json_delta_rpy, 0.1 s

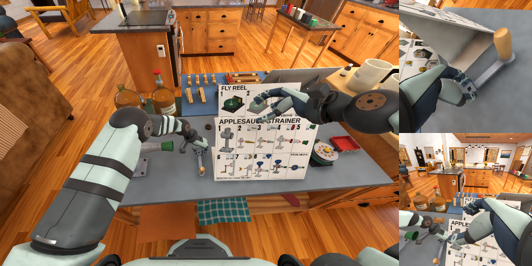R 436 -162 413, 17 72 -67, 98 -20 4, 64, tips 13 1 104, 20 77 105, 5 78 105, -8 33 55. L 541 -1 33, -2 14 -99, -11 98 14, 19, tips 13 -23 104, 20 -54 105, 5 -54 105, -8 -35 48. Base. Head 0 50. Camera 132 -2 678, 64 0 -77, 0 -100 0

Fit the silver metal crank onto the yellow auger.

{"left": {"position": {"x": 0.0, "y": -0.8, "z": 2.0}, "grip": 0.05}}
